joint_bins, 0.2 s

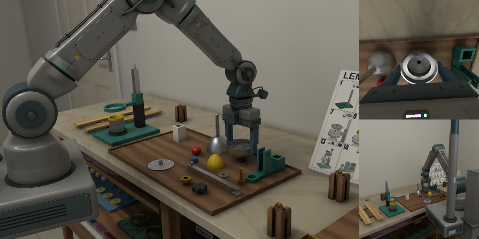R joints -2 45 -1 91 1 44 -16, 626 13 57, 0 0 -100, 28 -96 0, 87. Torso joints 575. Camera 77 -929 486, 34 89 -30, 93 -37 -6

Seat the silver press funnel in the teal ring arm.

128 126 128 128 128 130 128 187 128
